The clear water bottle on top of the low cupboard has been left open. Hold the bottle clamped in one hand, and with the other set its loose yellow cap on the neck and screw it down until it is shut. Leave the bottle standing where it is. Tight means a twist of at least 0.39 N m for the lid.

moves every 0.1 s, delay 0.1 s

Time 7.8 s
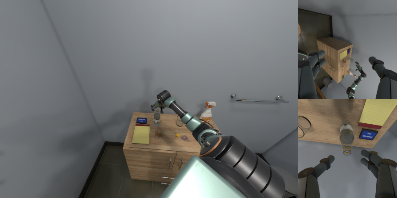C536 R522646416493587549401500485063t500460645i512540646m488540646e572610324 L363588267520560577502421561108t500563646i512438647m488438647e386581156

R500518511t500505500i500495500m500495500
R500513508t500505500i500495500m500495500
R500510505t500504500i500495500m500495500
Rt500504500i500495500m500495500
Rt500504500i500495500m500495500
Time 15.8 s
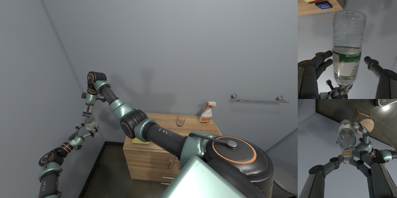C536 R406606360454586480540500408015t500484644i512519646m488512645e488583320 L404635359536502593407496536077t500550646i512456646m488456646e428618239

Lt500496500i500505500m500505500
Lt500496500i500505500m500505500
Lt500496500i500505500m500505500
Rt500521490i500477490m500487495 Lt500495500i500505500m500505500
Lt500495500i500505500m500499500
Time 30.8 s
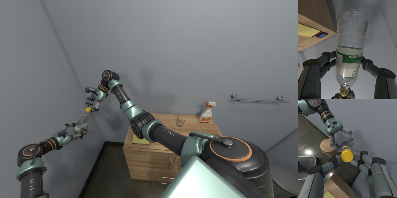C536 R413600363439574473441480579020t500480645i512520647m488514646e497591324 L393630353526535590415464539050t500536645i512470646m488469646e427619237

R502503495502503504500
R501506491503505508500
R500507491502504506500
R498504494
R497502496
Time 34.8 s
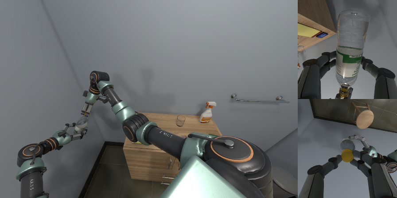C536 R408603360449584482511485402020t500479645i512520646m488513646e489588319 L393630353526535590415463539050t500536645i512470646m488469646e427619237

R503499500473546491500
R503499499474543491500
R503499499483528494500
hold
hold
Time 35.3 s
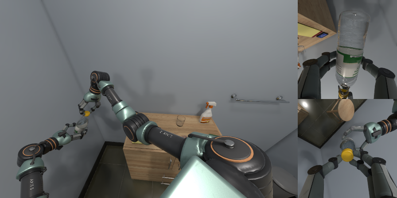C536 R409603360449584482443451434019t500480645i512520646m488512645e490588319 L393630353527536590416463539050t500536645i512470646m488469646e426619237

R502498499500501500500
Rt500524490i500476490m500486494
hold
R502498499499502499500
R503498499496507498500
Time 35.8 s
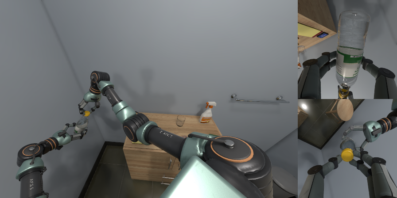C536 R409603360449584482442451435019t500480645i512520646m488511645e490588319 L393630353527536589416463540050t500537645i512471646m488469646e426618237

R503498499493512497500
R503499499494510498500 Lt500475494m500518496
hold
R502498498499502500500
hold
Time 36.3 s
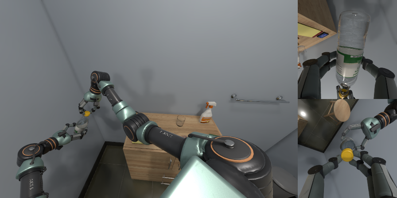C536 R409604360449584482434448445018t500480645i512520646m488511645e490588319 L393630353527536589416463540050t500536646i512471646m488469645e426618237

hold
Rt500519493i500482493m500490496
Rt500506498i500494498m500497499
Rt500499500i500501500m500501500
Rt500498500i500502500m500502500
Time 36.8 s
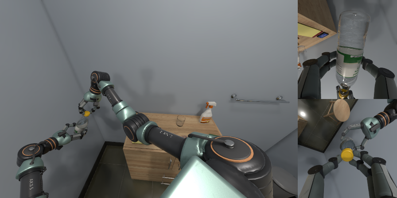C536 R409603360449584482434448446020t500479646i512521647m488512646e490588319 L393630353527536589416463540050t500536646i512471646m488469646e426618237

Rt500497500i500503500m500503500
Rt500496500i500503500m500503500
Rt500489500i500512500m500518500
Rt500489500i500513500m500523500
R502499499i500509499m500521499
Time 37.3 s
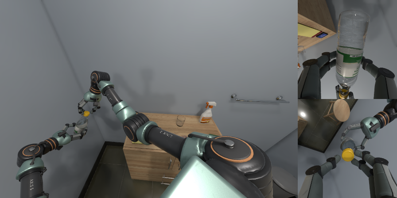C536 R409603360449584482433448447033t500473646i512526647m488519646e490588319 L393630353526535590416463539050t500536646i512470646m488469646e427619237

Ri500503500m500508500
Rm500500501
Rm500497500
R501498498502498500500m500498500 L502498499500500499500
R501498498509485503500 L505500500501500496500
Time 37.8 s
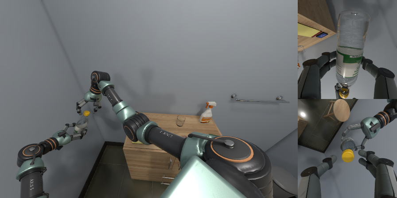C536 R409603361449584482433448447053t500465646i512535647m488536647e490588319 L393630353526535590415464539050t500536646i512470646m488469646e427619237

R501498498517471506500 L508502502503500492500
R502499499522464508500 L512503503505500488500
R502499499523463508500 L514504504506500485500
R502499498523462508500 L516504505506500483500
R501498498523462508500 L517503505506500483500
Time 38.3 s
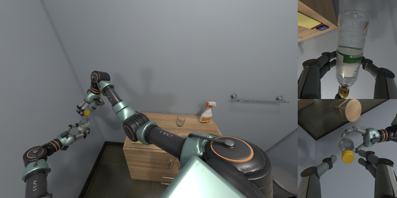C536 R409603361449584482472464411053t500465646i512535647m488535646e490588319 L397632355531525592410476537050t500536646i512470646m488469646e427619237

R501498498523463508500 L517501505506500484500
R501499498522465508500 L517501505505500485500
R502499498514476505500 L515499505505500486500
L512498503504500489500
R501498499501499500500 L508498502503500492500
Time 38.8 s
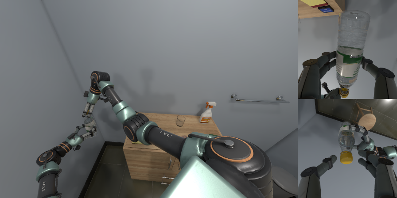C536 R409603360449584482533500406053t500465646i512535647m488535646e490588319 L406634358536505593407501536050t500536646i512470646m488469646e430619238

R501499498 L507498500502501495500
L504497499
hold
hold
hold
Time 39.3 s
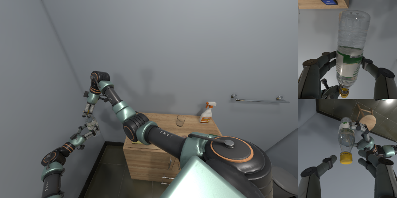C536 R409603360449584482533500406053t500465646i512535647m488535646e490588319 L408634359537501593407506536050t500536646i512470646m488469646e430619239

hold
hold
L502497499
hold
hold
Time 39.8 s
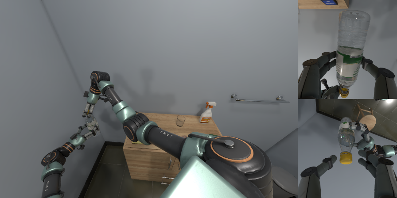C536 R409603360449584482533500405053t500465646i512535647m488535646e490588319 L408634359537501593407506537050t500536646i512470646m488469646e430619239

hold
R498497500501500498500t500506500i500495500m500495500
R495496501502500496500
R496496500t500506499i500495499m500495500
Rt500506499i500494499m500495500 L501498498
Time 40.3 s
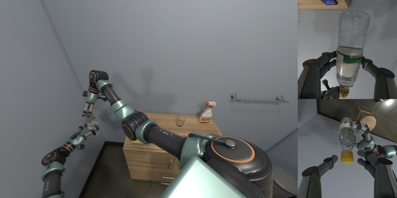C536 R407603361452586483533500406045t500469646i512531647m488531646e488584319 L408634359537501593407506536050t500536646i512470646m488469646e430619239

R502499498500500499500t500506500i500495500m500495500
Ri500496500m500495500
R502498498500500500500t500504500i500496500m500495500
Rt500505500i500495500m500495500
Rt500505500m500495500
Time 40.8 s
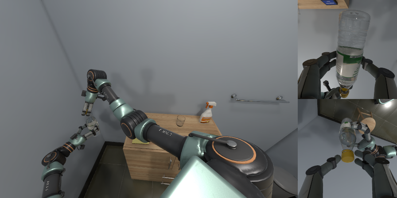C536 R407603361453587483533500405032t500476646i512525646m488525646e488584319 L408634359537501593407506537050t500536646i512470646m488469646e431619239

Rt500502500i500499500m500495500
Rt500499500i500501500m500495500
Rm500495500
Rm500495500
Rt500511496i500493498m500495498
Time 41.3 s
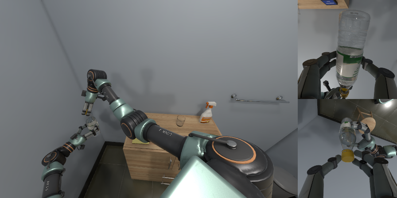C536 R407603361453587483533500405027t500477646i512524647m488518647e488584319 L408634359537501593407506537050t500536646i512470646m488469646e431619239

Rt500515495i500490497m500493497
hold
Rt500514495i500489497m500491497 Lt500475492i500519495
Rt500516494i500487496m500489496
Rt500517493i500486496m500488495
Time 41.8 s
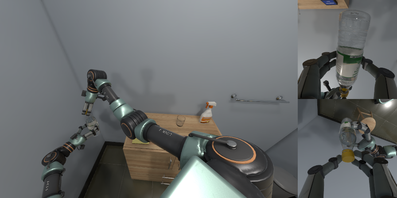C536 R407603361453587483533500405023t500480645i512523646m488517646e488584319 L408634359537501593407505537050t500536646i512470646m488469646e431619239

Rt500517493
Ri500485496
Rm500489496 L501498498t500482496i500514497m500514498
Rt500520492i500484495m500487495 Lt500494499i500505499m500505499
Rt500518493i500485495m500488496 L501498497t500501500i500499500m500499500
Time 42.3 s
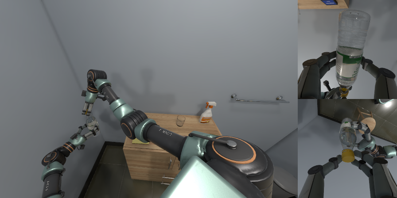C536 R407603361453587483533500406022t500481645i512522646m488516646e488584319 L408634359537501593407505537049t500536645i512470646m488469646e431619239

Rt500517493m500489496 Lt500502500i500498500m500498500
Rt500519492i500483495m500487496 L500498496t500502500i500498500m500498500
Rt500517493i500485495m500490496 L497498489t500503500i500497500m500497500
L494499480t500511500i500485500m500487500
L491499470t500521500i500476500m500477500
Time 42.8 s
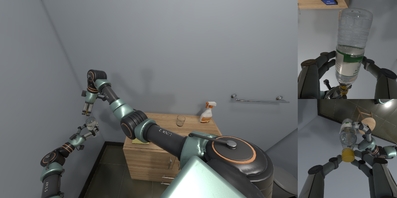C536 R407603361453587483533500406021t500481645i512523646m488515646e488584319 L407633358537501593407506537058t500541645i512466646m488465646e431620238

L488499464t500519500i500476500m500477500
L487499462i500485500m500486500
L488498465t500504500i500494500
L491498471
L494499479
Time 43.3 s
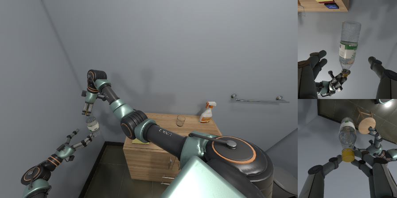C536 R407603361453587483533500405021t500481645i512523646m488516646e488584320 L401633341536501593407506536104t500562646i512440647m488440647e430627225

L497499488t500499500
hold
hold
hold
hold
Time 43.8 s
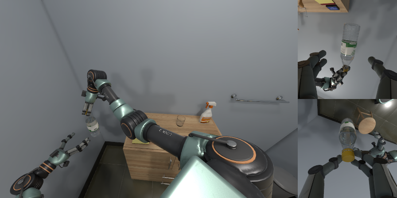C536 R407603361453587483533500405021t500481645i512523646m488516646e488584320 L399633336537501593407506537104t500561646i512440647m488440647e429629220

hold
hold
R503498499
R508499503500502500500
R516501507500505500500
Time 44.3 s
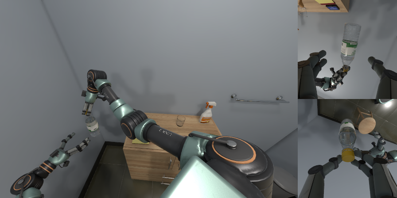C536 R407603361453587483533500405021t500481645i512523646m488515646e488584320 L399633336537501593407506537104t500561646i512440647m488440647e430629220

R525504512500508500500
R532506516500510500500
R539508521500513500500i500484494
R545510524500516500500
R549512525500518500500
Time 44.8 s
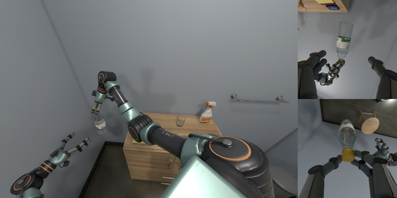C536 R422607370451587492515500401021t500481645i512523646m488515645e499597322 L399633336537501593407506537104t500561646i512440647m488440647e430629220

R547513523500518499500t500518493i500482494m500489497
R547513522500519499500
R544512521500519500500t500519492m500489496
R542512519500519500500t500520491i500480493m500488495
R542513519500520499500t500521491m500487495
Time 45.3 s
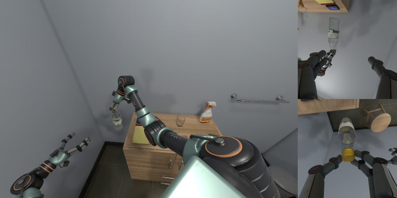C536 R443614382451587507485500401020t500481645i512523646m488515646e513606325 L399633336537501593407506537104t500561646i512440647m488440647e429629220

R541512518500519499500
R540512518500519499500i500479492
R539511517500519500500t500522491i500478492
R540511517500520500500m500487495
R539511516500519499500t500522490
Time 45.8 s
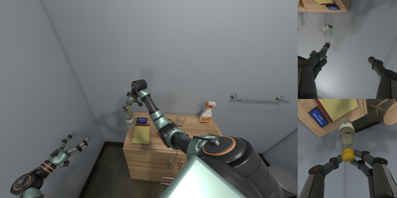C536 R464622393457587523452499412019t500482645i512523646m488514646e531613326 L399633336537501593407506537104t500561646i512440647m488440647e429629220

R538511516500519499500t500523489i500477491m500486494
R538511517501519500500
R538510516501519500500
R539511516500520500500
R539511517500520499500
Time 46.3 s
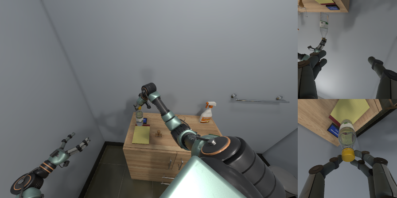C536 R484629402468588536425500434019t500482645i512523646m488514646e548614326 L399633336537501593407506537104t500561646i512440647m488440647e429629220

R539512517500519499500
R539512517500519500500
R538512516500519500500
R539513517500520500500
R537514516500518500500
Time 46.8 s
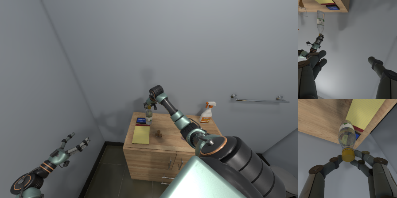C536 R505636412482588544407500464019t500482645i512523646m488514646e559612326 L399633336537501593407506537104t500561646i512440647m488440647e429629220

R534515515500517499500
R526515511500513499500
R519514508500510500500
R512511504500506500500
R506506500
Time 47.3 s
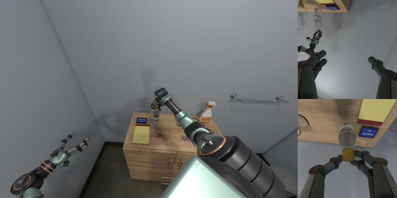C536 R520646420495589546401500490019t500482645i512523646m488514646e563610326 L399633336537501593407506537104t500561646i512440647m488440647e429629220

R501501498
hold
R500497497
hold
R500497498
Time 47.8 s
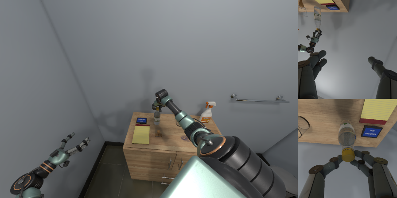C536 R522648421496589546400500492019t500482645i512523646m488514646e564611326 L399633336537501593407506537104t500561646i512440647m488440647e429629220

hold
R500497498
R500501496
R499505495i500476491
R499508495
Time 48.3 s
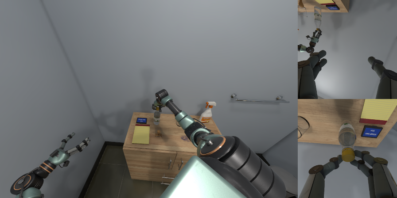C536 R522649421496589546400500492019t500482645i512523646m488514646e564611325 L399633336537501593407506537104t500561646i512440647m488440647e429629220

R499507496
R499506497
R500503497
R500501498
R499500500499501499500
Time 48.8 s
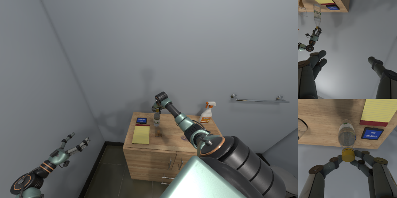C536 R521653420496589546400500492019t500482645i512523646m488514646e563612324 L399633336537501593407506537104t500561646i512440647m488440647e429629220

hold
R499500499499500500500
hold
hold
Rt500517493i500481493m500490496
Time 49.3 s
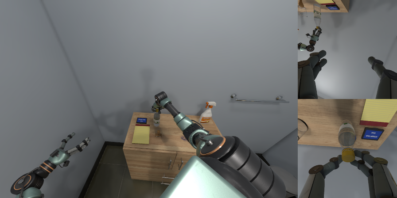C536 R521653421497589545400500492019t500483645i512523646m488514645e562612325 L399633336537501593407506537104t500561646i512440647m488440647e429629221

R500499498t500506498i500493498m500497499
R500498498t500499500i500501500m500501500
Rt500498500i500502500m500502500
R500498498t500497500i500503500m500502500
R500497497t500497500i500504500m500503500
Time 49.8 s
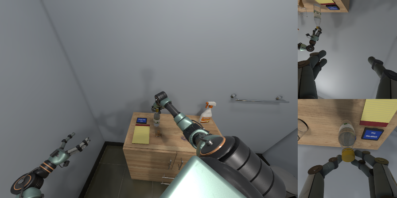C536 R521653421497589545400500492023t500480645i512525647m488516646e562612325 L399633336537501593407506537104t500561646i512440647m488440647e429629221

R501492495t500487500i500511500m500517500
R501485492t500480500i500518500m500524500
R501478489t500476500i500523500m500527500
R501473486i500515500
R501467484i500506500m500510500
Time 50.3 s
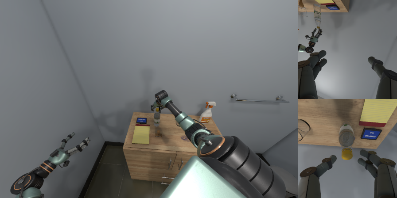C536 R521648418497589545400500492063t500460646i512542647m488538646e565611325 L399633336537501593407506537104t500561646i512440647m488440647e429629221

R501464483
R501468484
R501474487t500499500
R501480490
R500486492
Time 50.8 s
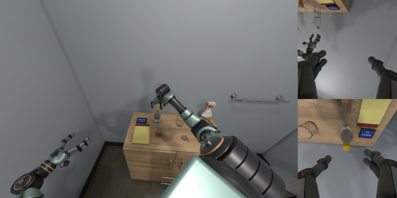C536 R522633411497589545400500492080t500451645i512549647m488547646e572606327 L399633336537501593407506537104t500561646i512440647m488440647e429629221

R500492495
hold
hold
L500499498
hold
